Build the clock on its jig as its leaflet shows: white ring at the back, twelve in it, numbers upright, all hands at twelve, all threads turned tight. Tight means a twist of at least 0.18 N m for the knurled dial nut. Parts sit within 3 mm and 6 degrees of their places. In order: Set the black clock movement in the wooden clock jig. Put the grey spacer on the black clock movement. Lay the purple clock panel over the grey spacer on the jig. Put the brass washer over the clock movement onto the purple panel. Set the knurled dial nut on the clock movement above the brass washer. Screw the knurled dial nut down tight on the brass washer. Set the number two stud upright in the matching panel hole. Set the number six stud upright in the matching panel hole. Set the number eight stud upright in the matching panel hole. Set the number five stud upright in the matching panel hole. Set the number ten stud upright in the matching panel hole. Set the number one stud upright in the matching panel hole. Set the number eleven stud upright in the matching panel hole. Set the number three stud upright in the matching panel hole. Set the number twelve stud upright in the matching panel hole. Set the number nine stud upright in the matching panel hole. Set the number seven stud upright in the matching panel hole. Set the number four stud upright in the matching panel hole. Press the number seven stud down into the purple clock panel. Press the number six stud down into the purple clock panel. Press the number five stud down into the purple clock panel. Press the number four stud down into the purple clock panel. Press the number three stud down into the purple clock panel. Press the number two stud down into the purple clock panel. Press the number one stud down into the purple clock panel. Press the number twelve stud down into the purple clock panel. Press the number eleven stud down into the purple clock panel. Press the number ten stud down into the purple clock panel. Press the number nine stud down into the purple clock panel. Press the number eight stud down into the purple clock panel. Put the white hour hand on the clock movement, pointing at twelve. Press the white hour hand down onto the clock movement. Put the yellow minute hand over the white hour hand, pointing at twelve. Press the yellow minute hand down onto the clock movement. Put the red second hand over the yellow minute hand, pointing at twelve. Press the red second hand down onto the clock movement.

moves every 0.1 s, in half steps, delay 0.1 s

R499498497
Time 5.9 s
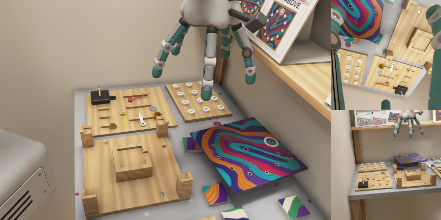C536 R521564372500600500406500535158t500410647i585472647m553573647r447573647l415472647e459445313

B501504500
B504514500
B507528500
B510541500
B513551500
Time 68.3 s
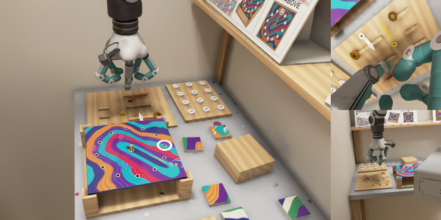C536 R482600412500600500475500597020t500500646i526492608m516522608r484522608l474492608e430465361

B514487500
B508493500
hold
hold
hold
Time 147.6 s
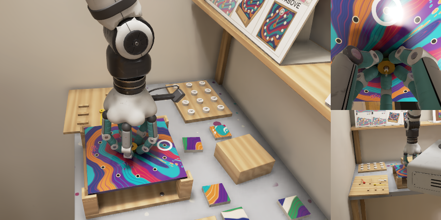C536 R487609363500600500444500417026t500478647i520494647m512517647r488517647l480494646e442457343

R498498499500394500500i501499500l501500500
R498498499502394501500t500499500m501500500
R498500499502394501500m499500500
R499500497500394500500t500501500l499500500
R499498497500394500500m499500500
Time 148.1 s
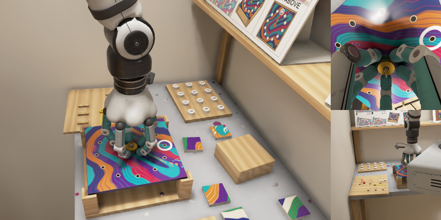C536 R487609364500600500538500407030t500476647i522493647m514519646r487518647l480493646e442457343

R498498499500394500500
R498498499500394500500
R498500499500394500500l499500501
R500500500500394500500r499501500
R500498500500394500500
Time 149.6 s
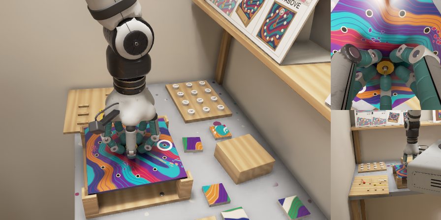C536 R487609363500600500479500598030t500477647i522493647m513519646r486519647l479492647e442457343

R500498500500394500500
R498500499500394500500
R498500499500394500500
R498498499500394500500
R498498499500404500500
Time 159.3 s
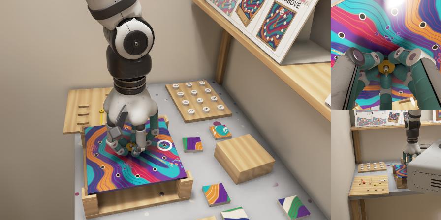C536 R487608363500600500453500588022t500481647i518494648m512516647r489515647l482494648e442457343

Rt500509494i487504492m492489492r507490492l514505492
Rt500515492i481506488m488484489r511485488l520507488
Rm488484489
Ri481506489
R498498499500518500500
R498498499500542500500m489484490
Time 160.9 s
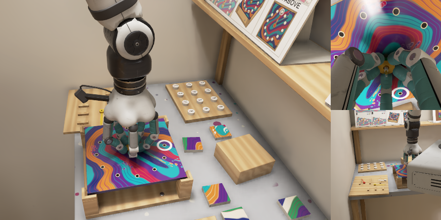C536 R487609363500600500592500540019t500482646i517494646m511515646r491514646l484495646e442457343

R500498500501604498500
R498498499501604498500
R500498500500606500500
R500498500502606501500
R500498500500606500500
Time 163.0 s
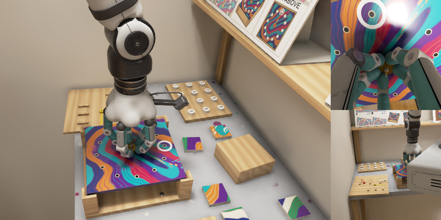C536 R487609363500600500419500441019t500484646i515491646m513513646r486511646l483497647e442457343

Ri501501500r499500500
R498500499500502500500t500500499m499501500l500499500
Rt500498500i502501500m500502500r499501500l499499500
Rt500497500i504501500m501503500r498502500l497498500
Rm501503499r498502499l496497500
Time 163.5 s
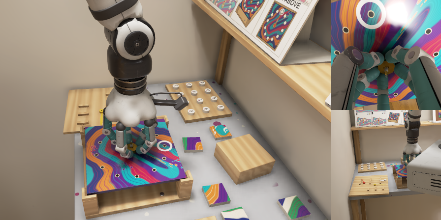C536 R487609363500600500419500442023t500481646i517490646m514515647r484513646l481497647e442457343

Rt500499500i502500499r499501499
Rm500501500
Rm500499500
Rm500499500
Ri499500500
hold
R498498499500486500500
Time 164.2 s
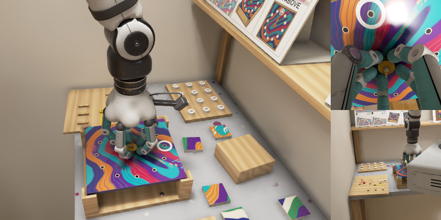C536 R487609363500600500418500442027t500479646i520490645m515516646r483514645l478494646e442457343

R498498499500464500500l500500501
R498498499500440500500i501500501r501500501
R501498498501422498500i501501501m499501500r501502501l499500500
R501500498501412498500
R498500499500410500500r501501500
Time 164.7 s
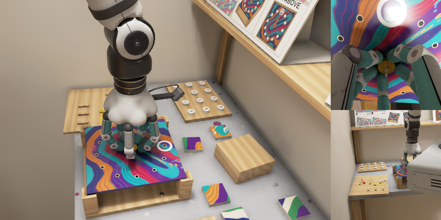C536 R487609363500600500448500414027t500479646i520491646m515517646r483515646l478494647e442457343

R498498499500420500500t500499500
R498498499500434500500
R499498497500458500500i501500500l501500500
Ri501501500r501502500
Rt500499501m500501501r502502501l501499500
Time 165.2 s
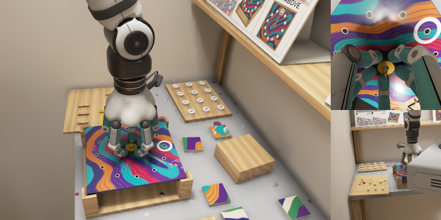C536 R487609363500600500511500401028t500478646i520491646m514517646r484516646l477494647e442457343

Ri501501501
Rr501501500
Rt500504500i497502500m497498500r503498500l504501500
R498500499t500505500i495502500m496496500r504496500l505501500
Rt500505500i495502500l505502500
Rt500505500i495502500m497496500r501500500l505502500
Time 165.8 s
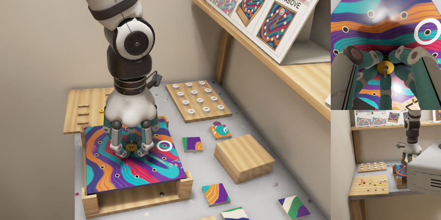C536 R487609363500600500512500401024t500480647i519494647m512517647r488517647l481494647e442457343

R498500499t500502499i497501499m499498499r502497499l502501499
Rt500509495i488504493m493490493r508489493l512504493
Rt500515490i480506486m487482486r514481486l521506486
Rt500518489i475508483m485479483r516477482l525507483
Ri477508484r515478483
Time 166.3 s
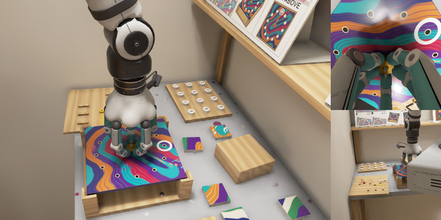C536 R487609363500600500512500401019t500483646i516494646m510514646r489515646l483495646e442457343

hold
Ri478509484m486480485
R496498498
R496498498500508500500
R498498499500522500500
R498498499500536500500
R498498499500548500500i478511485r513477484l524505484
R499498497500554500500i478513484m483482484
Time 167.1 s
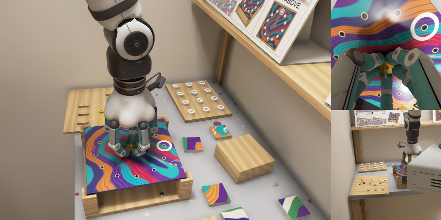C536 R487609363500600500497500400019t500483646i515492646m512513646r491516646l483496646e442457343

R499498497500556500500m481483484l525501485
R498498499500556500500i479517484m479485484r511478485l525498485
R499498497500556500500i480519484m477486484r509477485l525495486
R499498497500556500500i481521484m475488484r507476485l525492486
R497498496500556500500i481522484m474489485r505475486l525489487
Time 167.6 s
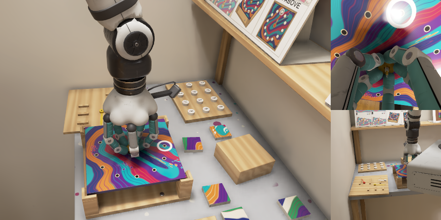C536 R487609363500600500449500414019t500483646i514489646m516509645r494516645l484502645e442457343

R497498496500550500500i481523484m473490485r504474485l526487486
R495502497500542500500t500514491i480508486m482487486r509478485l519507487
R496506498498528499500t500511493i480508486m482486486r511479485l520511486
hold
hold
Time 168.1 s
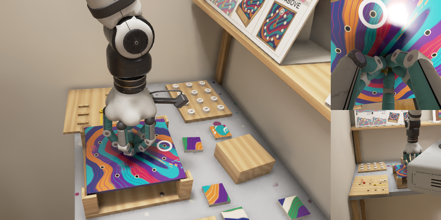C536 R487608363501600500420501440014t500489643i512494645m514508645r495516645l487493645e441456343

R495506497m484484485r511479485l520509486
Rt500507495i484507489m486488489r509482488l516508489
Rt500498500i496503496m494497496r501492495l505504496
Rt500489503i508500501m501507501r494502500l493500501
Rt500487504i511499502m503510502r492505502l490499502
Rt500485505i512499503m503512503r491506503l488499503
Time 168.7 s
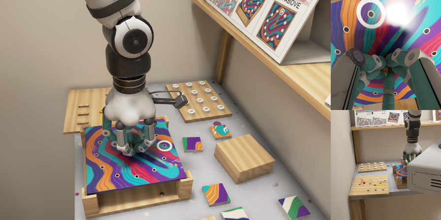C536 R487608363501600500419501442018t500484644i515494644m515509644r493516644l485493644e441456343

Ri509498502m499510502r492504502l491499503
Rt500498500i503499501m498505500r497500500l497500501
Ri499500500m498501500l501500500
Rt500501500
Rt500501500
R498486499t500501500l501500500
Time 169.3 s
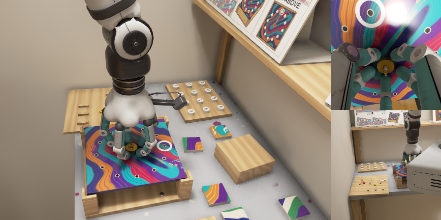C536 R487609363500600500419500441034t500474647i524492647m514520647r485520647l476493647e442457343

R500470500
R506450516500484500500
R513440537500460500500
R526460563500436500500
R533494580500418500500
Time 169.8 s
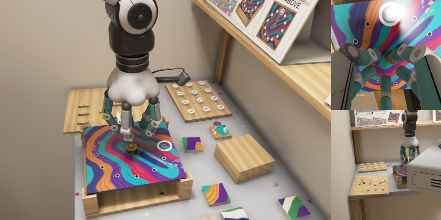C536 R489598369501600500432500427033t500475647i523493647m514520647r485520646l477493647e436453342

R538520589500408500500
R539524591501406498500
R537524590501406498500
R535524590501406498500
R536524588501406498500
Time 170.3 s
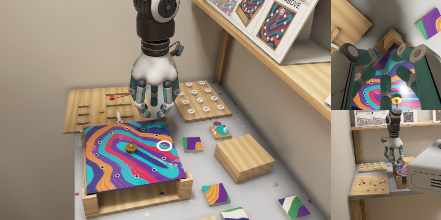C536 R499603393501600500511500401033t500475647i523492647m514520647r485520646l477493647e443462354

R536522588501408498500
R536522588499408497500
R535524590499406497500
R538524589501406498500
R536522588501406498500
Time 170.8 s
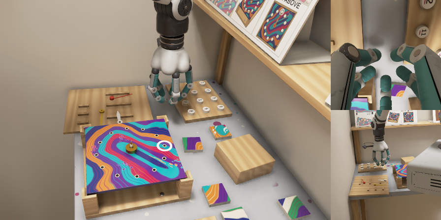C536 R509610418502600500583498445033t500475647i523492647m514520647r485520646l477493647e449477368

R536522588499408497500
R534522587499410497500
R528518568499428497500
R518512546501450498500
R509504522501474498500
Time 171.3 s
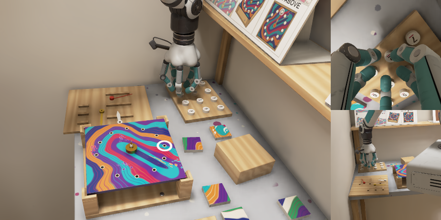C536 R518616439503600500598497517033t500475647i523492647m514520647r485520646l477493647e453498378

R502500505501490498500
R498498499
hold
Rt500501500i499500500m499499500l501500500
R499500497t500504500i496501500m498497500r502497500l504501500
R496504494t500503498i496501498m497496498r502497498l504501498
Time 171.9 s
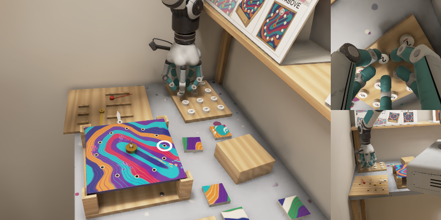C536 R519617441504600501597496525032t500476647i523493647m514519647r485520646l477493647e454501380

R494512493501500503500t500501500i499500500m500499500r501500500l501500500
R496518494t500501500i499500500m499499500r501498500l501500500
R498520495499500502500t500503499i496502498m497496498r503496498l505502498
R499514497t500500501i501500500m500500501r499501500l500500501
R493508497t500499500i501500500m500501500r499501500l499500500
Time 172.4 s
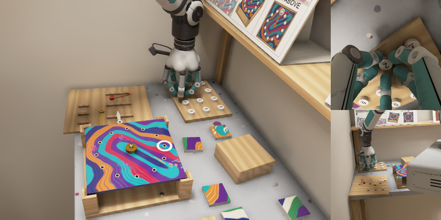C536 R518621440502600501597498525023t500480646i518494645m511515645r488516645l482494645e455503380

R487502494t500503499i496501499m497496498r503497499l504502498
R477498492t500501500i500500501m500501500r500500501l499500500
R470498488t500501500i500499500m499499500r500501500l501500500
R465498486t500498501i502499501m501501501r499501501l497499501
R463498485r500499501
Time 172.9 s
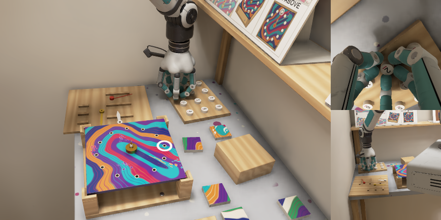C536 R514622438502600501597498525025t500481646i519494646m511517646r488518646l482494646e453500380

R465498486499500502500
R465500486r501497500l500500501
R463498485
R461498484m500499500r502496499
R458500485
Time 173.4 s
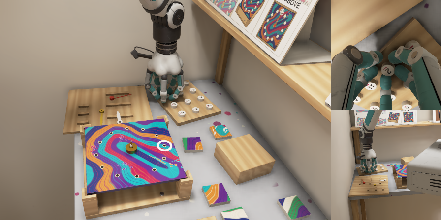C536 R504622435502600500597498525027t500479647i519493646m513517647r487518648l481494647e450492379

R457500484499500502500
R456500481r502497498
R458498482m498498499r502497498
R465500486
R476500491501500503500m497497498
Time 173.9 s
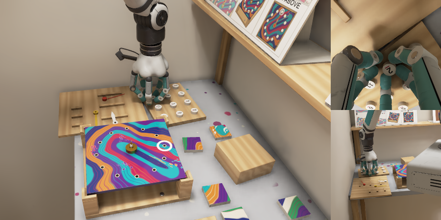C536 R494622431501600500597499525026t500479647i519493646m514518648r488516647l481494647e446486379

R487500494
Rm497497498r502498499
Rm497497498
hold
Rr503499499
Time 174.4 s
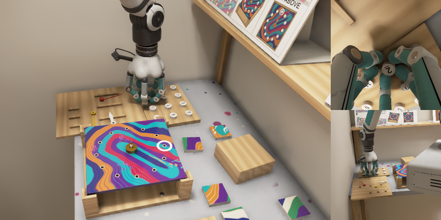C536 R492622430500600501597500525025t500479647i519493646m513517647r487515646l481494647e445484378

hold
Rm497497499r503500499
R504502502
R509504504
R510504502m496497498l499500500
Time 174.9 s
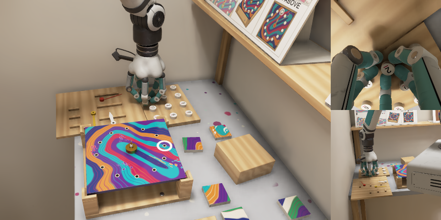C536 R492622430500600500597500525024t500479647i519493646m512516646r488516646l481493647e445484378

Rt500501500m497499499
Rr500501500
Rt500503499m499500500r499501500
Rt500502499m501500500r499499500l501501500
Ri496502501m502501501r501497501l504502500
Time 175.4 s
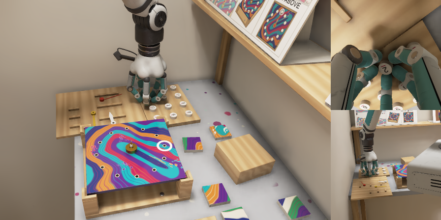C536 R493622430499600500597501526024t500478647i519493646m510515646r489517646l481494646e446486379

Rt500501500
Ri496502500r502496500l504501500
Ri495502500r503496500l505501500
Rt500505498i496502498m498497499r503497498l504501498
Rt500507497i493503496m496495497r504495496l506502496
